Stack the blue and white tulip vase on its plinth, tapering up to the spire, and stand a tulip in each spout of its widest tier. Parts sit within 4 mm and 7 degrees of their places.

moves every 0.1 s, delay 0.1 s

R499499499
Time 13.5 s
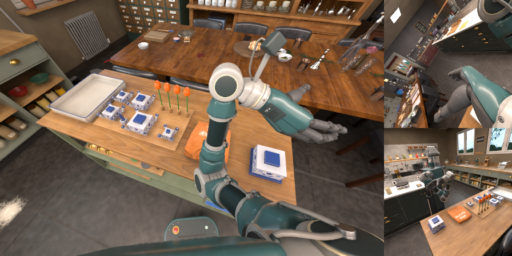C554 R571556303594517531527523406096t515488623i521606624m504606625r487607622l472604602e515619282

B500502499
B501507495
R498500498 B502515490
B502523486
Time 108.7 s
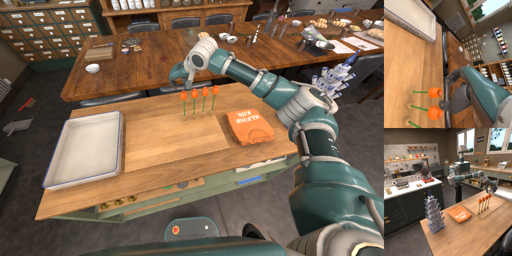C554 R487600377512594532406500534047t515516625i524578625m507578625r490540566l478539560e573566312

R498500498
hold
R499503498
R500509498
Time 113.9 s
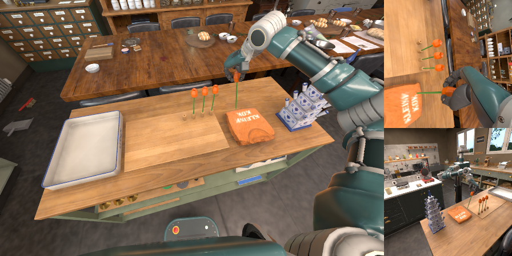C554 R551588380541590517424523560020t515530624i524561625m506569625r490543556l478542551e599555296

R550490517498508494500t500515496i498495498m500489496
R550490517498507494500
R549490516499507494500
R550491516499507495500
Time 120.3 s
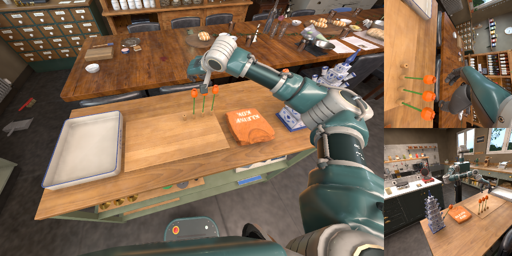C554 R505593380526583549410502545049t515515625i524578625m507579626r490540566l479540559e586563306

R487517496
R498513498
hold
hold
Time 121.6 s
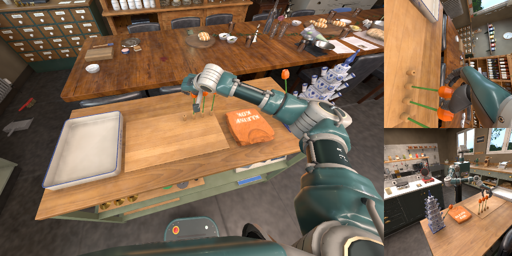C554 R500612379523583551409500542039t515520625i524574625m507573626r490540566l479540559e583573305

Rt500504500i500496500m500494500
Rt500505500i500496500m500494500
Rt500505500i500496500m500494500
Rt499500499i500496500m500499499
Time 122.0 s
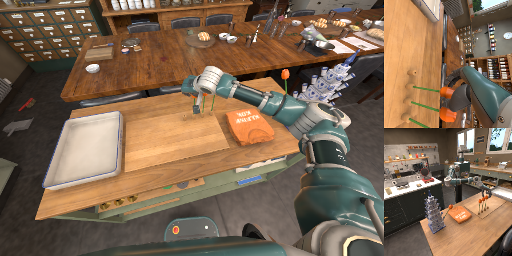C554 R500612379523583551409500542029t516524625i524569625m507567626r490540566l479540559e583573305

R499500499i500496500
Ri500496500
Ri500496500
Ri500496500
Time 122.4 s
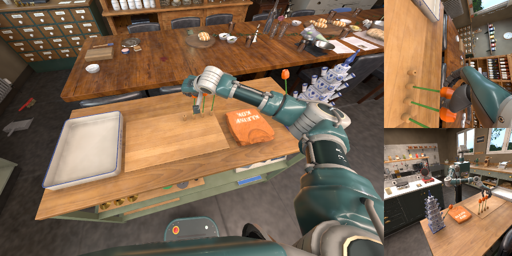C554 R500612379523583551409500542027t515523624i524564625m507566625r490540566l479540559e583573305

Rt500501500i499500500
Rt501507499i499498499m499497499r500500499l500500499
Rt501511498i499496498m499495498r500500497l500500497
Rt501513497i499494498m499494498
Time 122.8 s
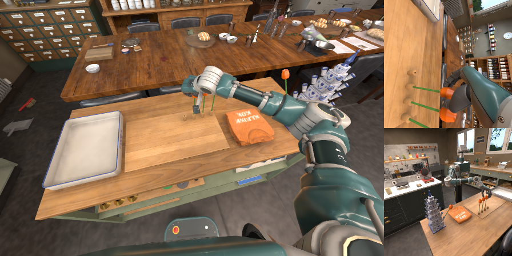C554 R500612379523583551409500542026t515524624i523563625m506566625r490540566l479540559e583573305

Rt501512498r500500497l501500497
Rr500500497
R499495499t500510498r500500497l501501498
R499487499r500500497l500500498
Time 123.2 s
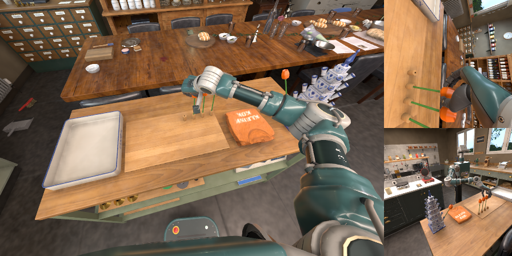C554 R500612379523583551409500542024t515525624i523563625m506566625r490540562l479540555e583573305

R499476498
R500467497r500501497l500500498
R504465488500501501500
R511470473499501501500e519485491
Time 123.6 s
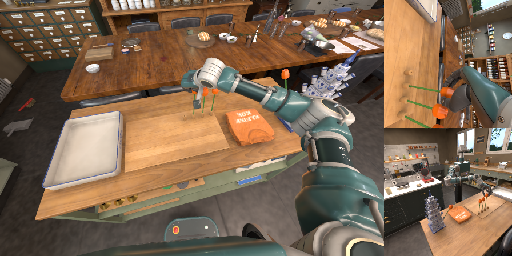C554 R500602379523583551409500542024t515525624i523562625m506566625r491540558l479540553e584568306

R522477463498501501500r499501499l500501499e530486482
R531479462497500502500t500512497m500494498r499501499
R536478474496501503500t500514497i499493498m500493498l500501499
R539475491495501503500t500515496i499492498m500492497r500501499l500501499
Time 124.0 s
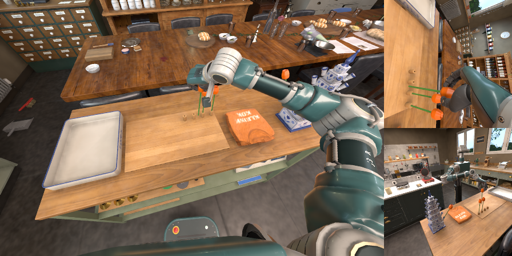C554 R511592365521585548409499542024t515525624i523562625m506566625r490542557l478541552e597563297

R534476503495501503500t501515496
R525481507r500501499
R514489504498500501500t501510498i500496499m500494498r500501499
R506495501
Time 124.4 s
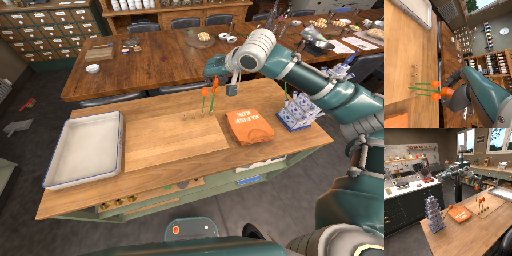C554 R523584366519588544410498544023t514525624i523562625m506566625r490542556l478542551e602559292

hold
hold
hold
B500498500
B500495501
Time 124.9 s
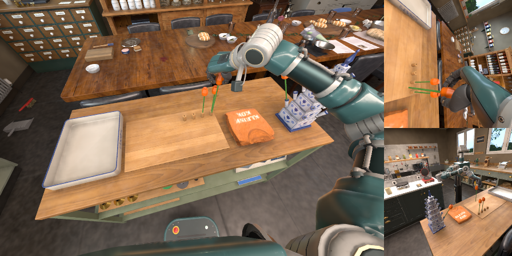C554 R524583367519588543410498544024t514525624i524562625m506566625r490543556l478542551e603559292

B500489503
B500483504
B499478505
B499473506
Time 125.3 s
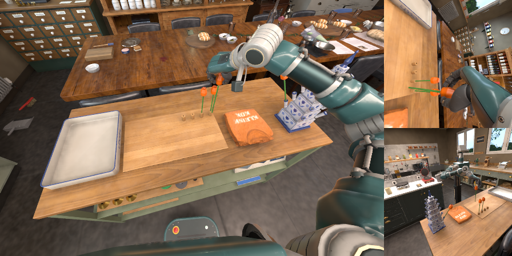C554 R525583367519588543410498544024t514525624i524562625m506566625r490543556l478542551e605559292

B499468508
B499463509
B499459510
B499455510
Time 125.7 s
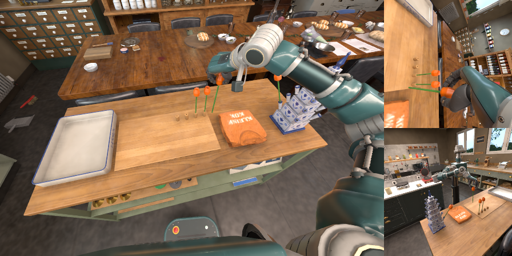C554 R525583367519588543410498544024t514525624i524562625m506566625r490543556l478542551e605559292

B500452511
B500450512
B499448513
B499447513
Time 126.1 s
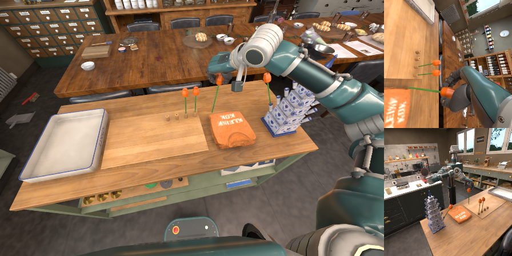C554 R524583367519588543410498544024t514525624i524562625m506566625r490543556l478542551e605559292

B499446513
B499445513
B499445513
B499447513
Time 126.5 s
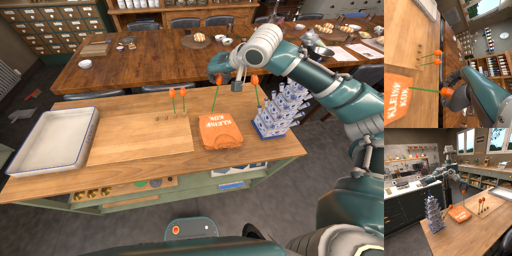C554 R524583367519588543410498544024t514525624i524562625m506566625r490543556l478542551e606559292

B500449512
B499451512
B499454511
B499457510
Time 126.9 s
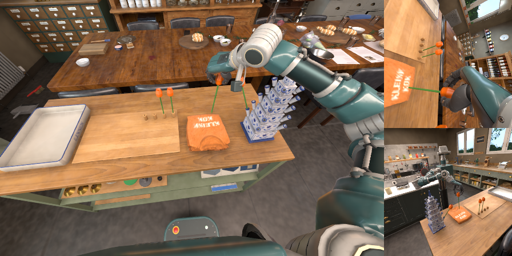C554 R524583367519588543410498544024t514525624i524562625m506566625r490543556l478542551e605559292

B500461509
B500465509
B499470508
B499475506
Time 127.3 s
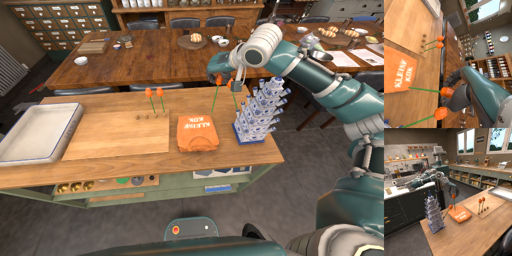C554 R524583367519588543410498544024t514525624i524562625m506566625r490543556l478542551e603559292

B499481504
B500486503
B500491502
hold
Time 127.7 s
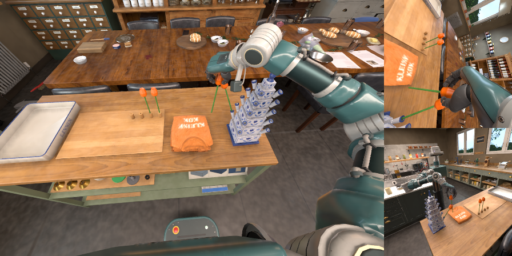C554 R524583367519588543410498544024t514525624i524562625m506566625r490543556l478542551e602559292

hold
hold
R502490499
R506480500499500501500
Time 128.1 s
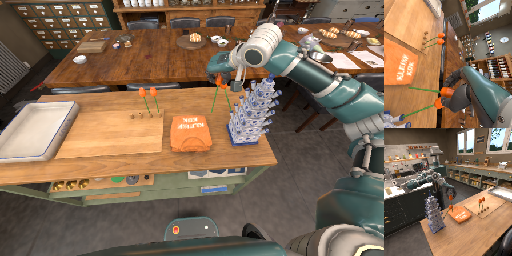C554 R524583367519588543410498543024t514525624i524562625m506566625r490543556l478542551e603559292

R510466502498501502500
R513456503497501502500i499495498m500495498
R516448504497502502500
R520447507496502502500
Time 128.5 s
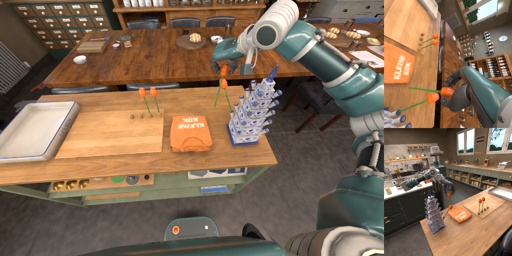C554 R528571368517590540410497544024t514525624i524562625m506566625r490543556l478542551e603555292

R526450511495502503500
R532457516494502503500
R539471523494503503500t501512497i499494499m500494498e493485506
R543486528493503504500t501514497m500493498e493488506
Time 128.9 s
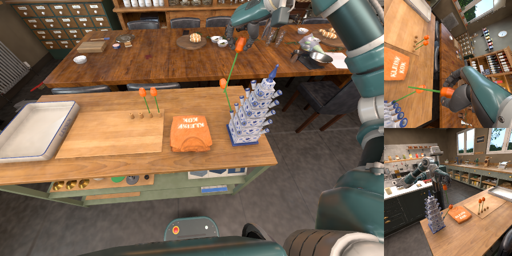C554 R541549374514594532412497548024t514525624i524562625m506566625r490543556l478542551e600546295

R544503531493503504500t502516496i498493498m500492497
R542516531494503504500
R541525529495503503500t502517496i498491497m500490497
R542527525495503503500
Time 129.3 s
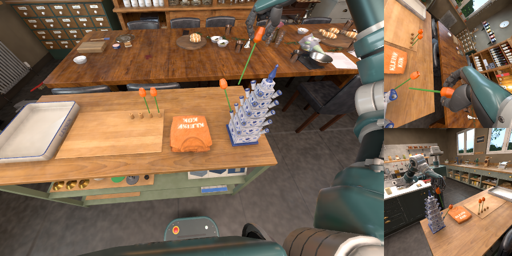C554 R557551385510597523414497551023t514525624i523562625m506566625r490543556l478542551e597545298

R543529519495503503500
R544531513495502502500
R543533501496502502500
R541534490497502501500
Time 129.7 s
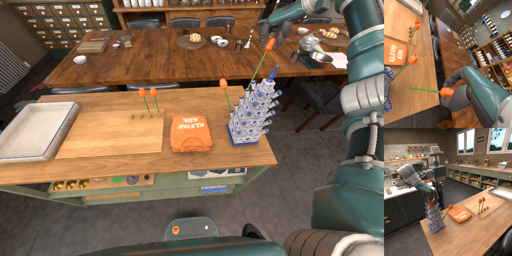C554 R577565394506599514416497555023t515525624i523561625m507565625r490543556l478542551e593548301

R537535483t501515496i499493498m499493497
R528533482499501500500t501512497i500494498m499494498
R514528487e513512487
R502522492
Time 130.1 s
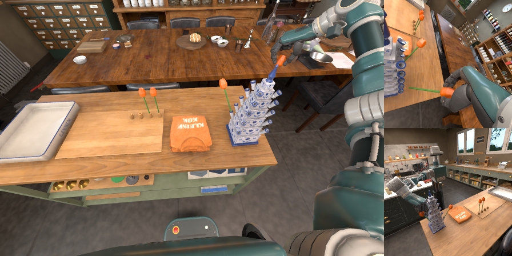C554 R591580389505599511417498556023t515525624i524561625m506565625r490543556l478542551e600554294

R497512496
R497504498
hold
hold
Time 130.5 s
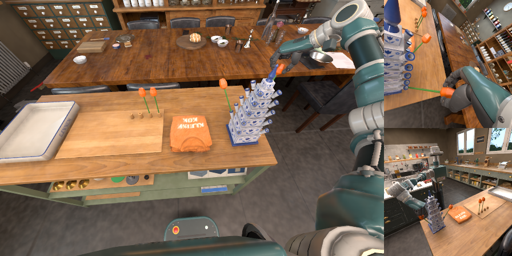C554 R591584388505599511417498556023t515525624i524561625m506565625r490543556l478542551e602556293

R498501496
R498503494501500500500
R498504493
R498503494501500500500
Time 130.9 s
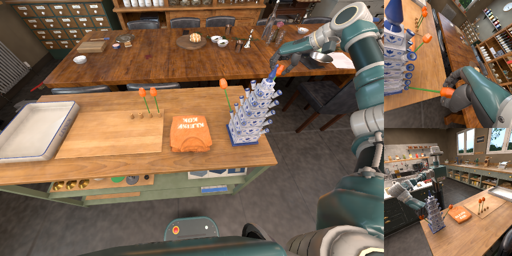C554 R591585386505599512417498556023t515525624i524561625m506565625r490543556l478542551e603557291

R496504495
R496507495
R496511494
R495514493
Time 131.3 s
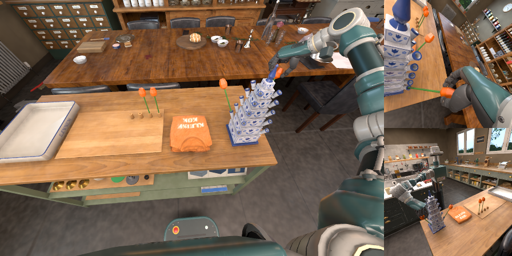C554 R590588385505599512417497556023t515525624i524561625m506565625r490543556l478542551e605558289

R494515493
R494513494
R496508496
hold
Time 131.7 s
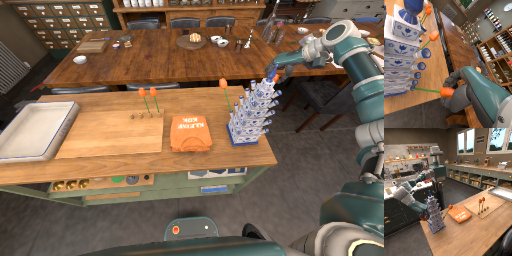C554 R589594383505599512417497556023t515525624i524561625m506565625r490543556l478542551e607561286

hold
hold
R498500498t500507499i499497500m500496499
R498501497t499500500i500499500m500499500
Rt500499500i500501500m500501500
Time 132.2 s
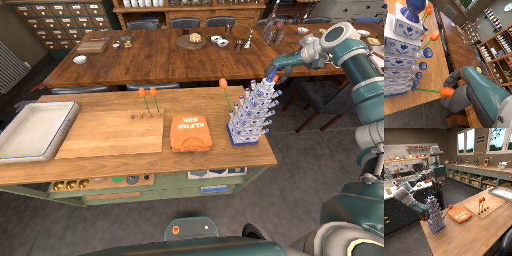C554 R588595383505599512417497556025t514524624i524562626m506566626r490543556l478542551e607562285

Rt500499500i500502500m500502500
R499499499t500499500i500503500m500503500
R500497500t500498500i500503500m500503500
R501490502t501492500i500512500m500508500r500499504l500499503
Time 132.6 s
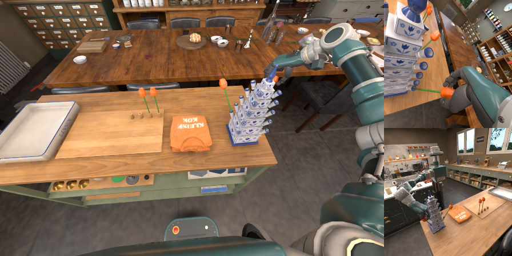C554 R589595383505599512417497556030t514522624i524565625m506569626r490543556l478542551e607562286

R502481504t501492500i500513500m500510500r500499503
R500472507t501495500i500510500r500498506l501498506
R493467508501499499500t500499500r500499504l500499503
R473472505r500500504l500500503
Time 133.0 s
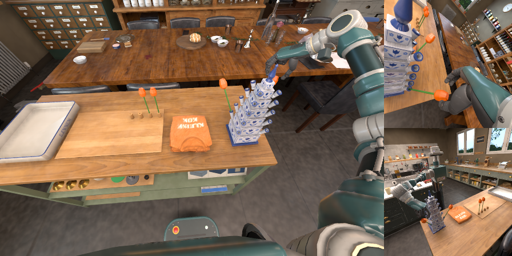C554 R589585386505599513417497556048t515515624i524577626m506578626r490541562l478540556e604558290

R453481500502499498500r500500503l500500502e496495506
R443488497502498498500e497498503
R442490496503498498500r500500502
R441493496r500500502l501500501
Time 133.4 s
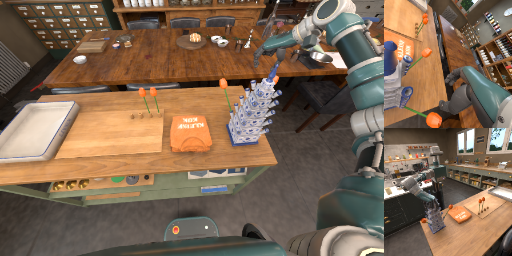C554 R568578386507598516416498554048t515515624i524578626m506579626r490541565l478540558e602556292

R441497496502499499500
R441499497502498498500
R441501497503498498500l500499501
R441503497503498499500e484499515
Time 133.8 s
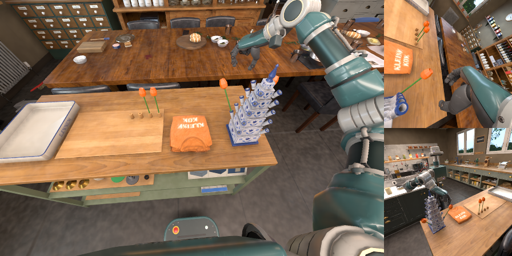C554 R544578385509598519415498552048t515515624i524578626m506579626r490541566l479540559e597557297

R442505496502498499500
R442506496502498498500
R441507496502498498500
R441508497503499499500
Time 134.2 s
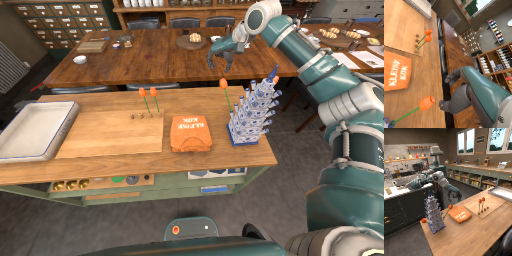C554 R520581384511597522413499549048t515515624i524578626m506579626r490541566l479539560e588558305

R442509497503499499500
R442509496502498499500
R442508496502498498500e465499518
R442508496503498498500e463498517
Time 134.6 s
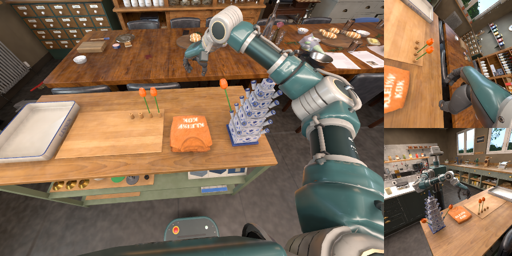C554 R500584383512596525412499548048t515515624i524578626m506579626r490541566l479539560e579559310

R443508497503498498500e461500515
R443509497503498499500e458502514
R442509497503499499500e456500512
R442509496503499498500
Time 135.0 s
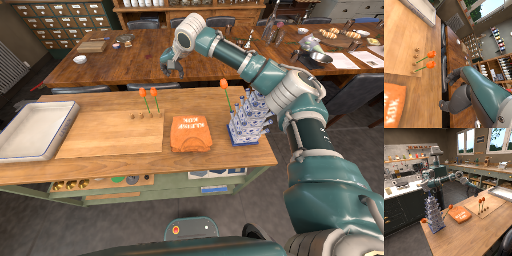C554 R473588382514595529411499546048t515515624i524578626m506579626r490541566l479539560e558558318

R442508496503498498500
R442509496
R443509496502498499500
R446512496503498499500
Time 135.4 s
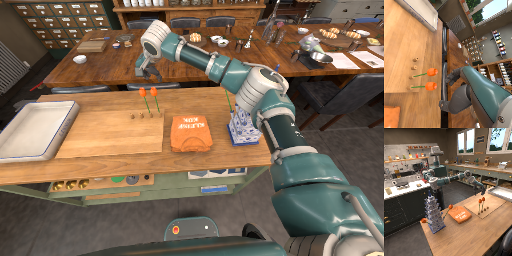C554 R450592381515594532410500543048t515515624i524578626m506579626r490541566l479539560e538558320

R452514496503498499500e455497496
R470518498e472493497
R488517499e489493499
R500512500
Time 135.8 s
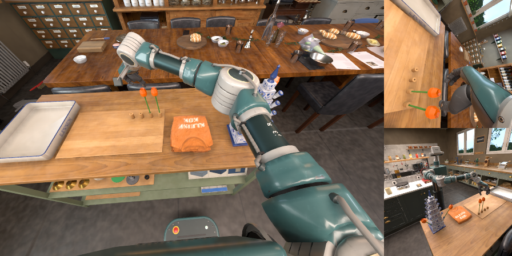C554 R437598381516593534409501542048t515515624i524578626m506579626r490541566l479539560e526556319

R502504499
hold
hold
hold
hold
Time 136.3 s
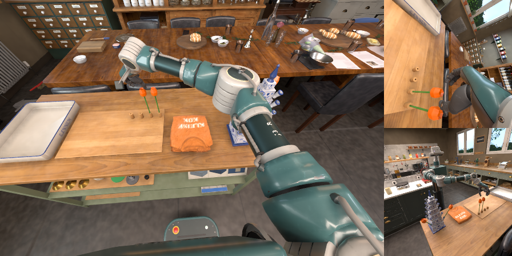C554 R437600381516593534409500542048t515515624i524578626m506579626r490541566l479539560e526556319

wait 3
R500506499
R500514499
R501521499501500499500
R500523499t500503500i500497500m500496500
